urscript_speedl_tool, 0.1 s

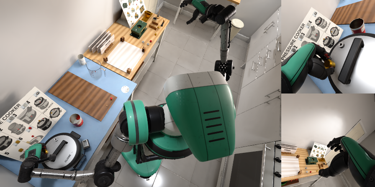R 307 480 748, -26 86 43, -44 -51 74, 77, tips 15 1 124, 21 92 126, 4 93 125, -13 93 121, -27 93 108. L -431 968 86, -2 100 -1, 44 0 -90, 23, tips 16 -27 124, 21 -65 125, 4 -65 125, -12 -60 121, -28 -62 109. Base. Camera 1986, 11 88 45, 99 -13 0

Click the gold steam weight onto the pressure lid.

speedl(in_tool([0.000, 0.000, 0.000, 0.00, 0.00, 0.00]), a=5) # right
rq_move(53) # right
set_thumb([0.000, 0.000, 0.000]) # right
set_index([0.000, 0.000, 0.000]) # right
set_middle([0.000, 0.000, 0.000]) # right
set_ring([0.000, 0.000, 0.000]) # right
set_little([0.000, 0.000, 0.000]) # right
speedl(in_tool([0.000, 0.000, 0.000, 0.00, 0.00, 0.00]), a=5) # left
rq_move(234) # left
set_thumb([0.000, 0.000, 0.000]) # left
set_index([0.000, 0.000, 0.000]) # left
set_middle([0.000, 0.000, 0.000]) # left
set_ring([0.000, 0.000, 0.000]) # left
set_little([0.000, 0.000, 0.000]) # left
set_base([0.000, 0.000, 0.00])
